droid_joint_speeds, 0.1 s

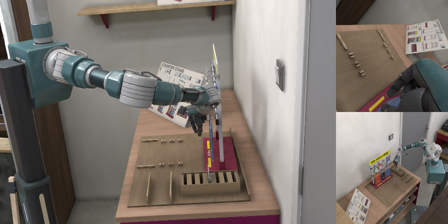R joints 64 84 -84 91 133 -55 -94, 455 -369 233, 16 7 -98, 24 97 11, 4, tips 15 33 124, 16 61 126, 7 43 74, -10 41 66, -21 39 60. Torso joints 847. Base. Camera -526 -1498 903, 56 75 -36, 78 -62 -8

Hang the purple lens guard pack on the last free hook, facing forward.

[-0.11, -0.25, 0.04, -0.44, 0.05, -0.49, -0.75, 0.96, 0.000, 0.000, 0.000, 0.000, 0.000, 0.000, 0.000, 0.000, 0.000, 0.000, 0.000, 0.000, 0.000, 0.000, 0.000, 0.001, 0.000, 0.000, 0.00]
